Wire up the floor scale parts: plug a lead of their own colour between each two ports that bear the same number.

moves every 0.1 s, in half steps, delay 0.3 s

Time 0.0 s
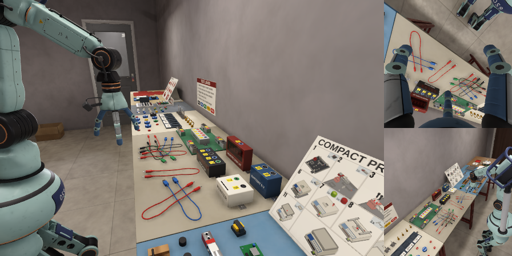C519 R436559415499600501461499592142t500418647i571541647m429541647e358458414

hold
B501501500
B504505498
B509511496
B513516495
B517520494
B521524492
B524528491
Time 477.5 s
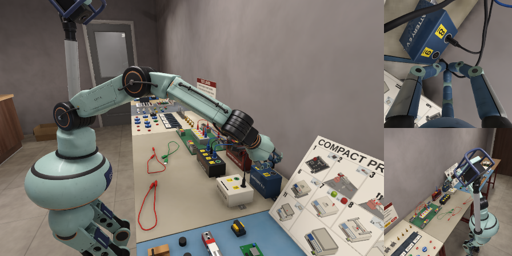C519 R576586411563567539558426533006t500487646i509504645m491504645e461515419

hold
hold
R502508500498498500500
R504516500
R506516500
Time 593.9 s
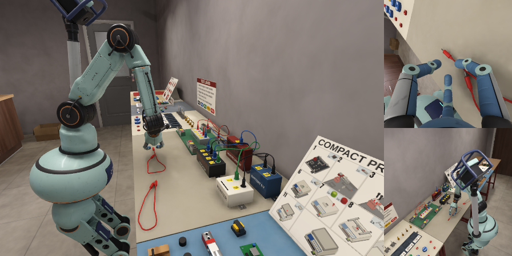C519 R449608500481572566520569431030t500477647i520511647m480512647e438479461

R494528524t500501500i498499500m501499500
R497526510
R500522502m499501501
R500514500
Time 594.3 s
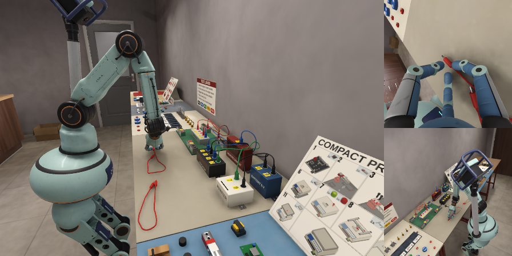C519 R447615507480572566521569431016t500484646i514508646m486508646e443484466

R500508500
Ri501505501
Rm499505502
Ri502507502m499506502
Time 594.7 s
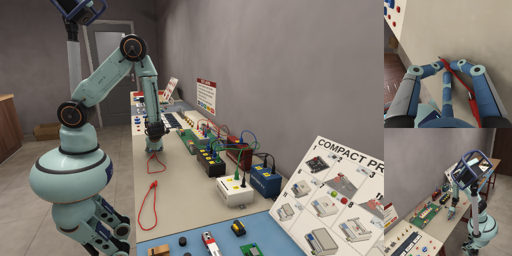C519 R447618507480572566521569431015t500483647i514505645m486505645e445487466

Rt500504500i493499499m506500500
Ri493501500m507501500
hold
Ri499503502m501503502
Ri501504502m500504502
Ri502504502
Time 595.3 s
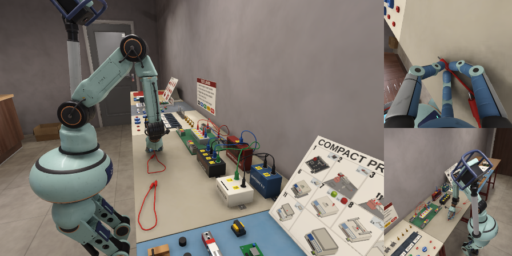C519 R447618507480572566521569431007t500486647i510503645m490503645e445487467

Ri503505503m498505503
hold
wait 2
R500494502
R500478502
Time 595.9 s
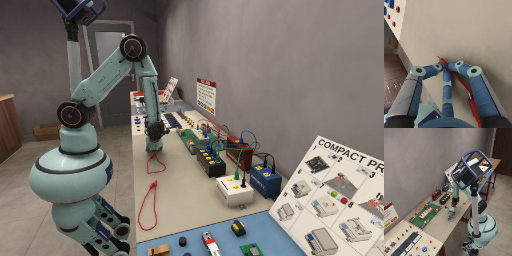C519 R447618507480572566521569431007t500486647i510503646m490503647e445487466

R500454502i501503501m500503501
R500438500
R498456500i499500500
R498484500
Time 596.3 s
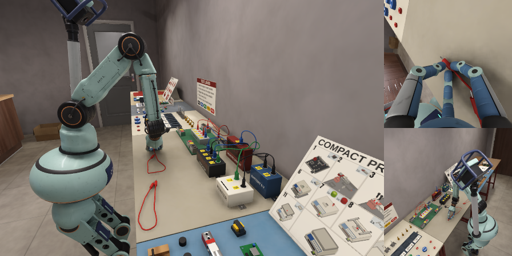C519 R447612508480572566521569431011t500487647i512508648m488508649e441482466

hold
hold
R512502471500498500500t500491500i509504498m491503498
R522504445500496500500t500490500i510504498m490504498
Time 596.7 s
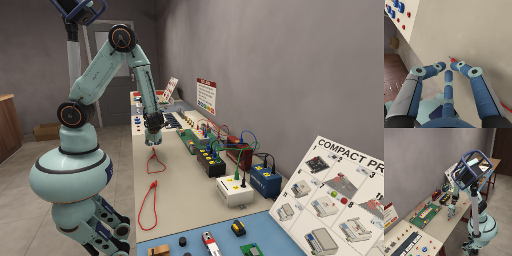C519 R447607508480572566521569431011t500486647i511508648m489508649e436478466

R517502457500496500500
hold
hold
R500502502
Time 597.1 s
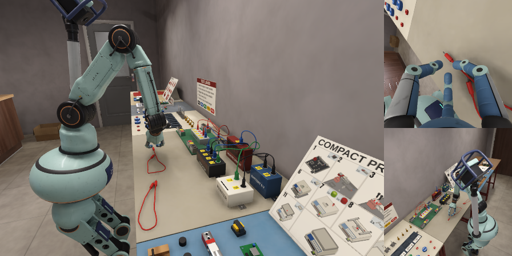C519 R450607500478572566522569432028t500477647i519511646m481511647e437479462

hold
hold
hold
hold
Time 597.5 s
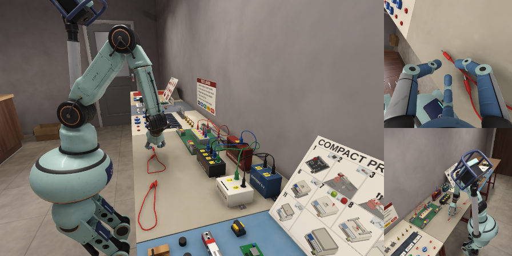C519 R450607500478572566523569431031t500477647i521512646m479512647e437479462

R493512514500502500500t500506500i496498500m504497500
R488524529500504500500
R487530535500504500500i496498500m504497500
R488530531500504500500t500503499i497499499m503499499
R491530519t500508497i491495496m509495496
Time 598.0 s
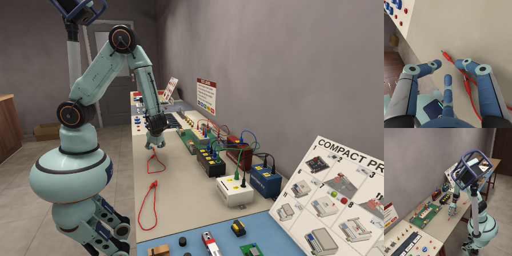C519 R449609502479572566522569431027t500480647i519511647m481511647e439481463

R495526510t500500499i498499500m501500500
R500520504t500498501
R500514500m497502502
hold
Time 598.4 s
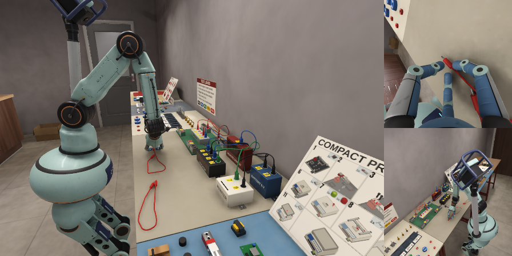C519 R447616508480572566520569431012t500487645i513508645m487507645e444486467

Ri503504502m498504502
R500504502
Ri503506503m497506503
Rt500504500i494499500m506499500
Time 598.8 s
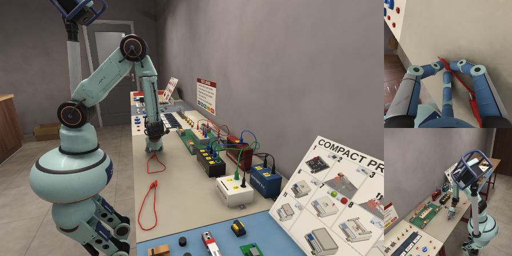C519 R447618508481572566520569431014t500483647i513505645m487505645e445487467

Ri493501500m506500500
Ri494501500m506501500
Ri499503502m501503502
Ri500504502m500504502
Rt500501499i501504502m499504502
Ri502505502m498505502
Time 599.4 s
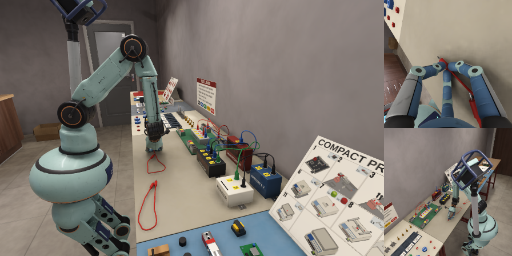C519 R447618508481572566520569431007t500486647i510503645m490503645e445487467

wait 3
R500492502
R500478502
R500454500i500502501m500502501
R500438500
R500456500t500499501
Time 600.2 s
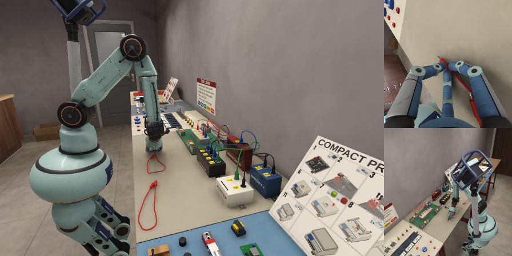C519 R447616508481572566520569431009t500487646i511507647m489507647e443485467

R500484500
hold
hold
R510502471500498500500t500496500i504501499m495501499
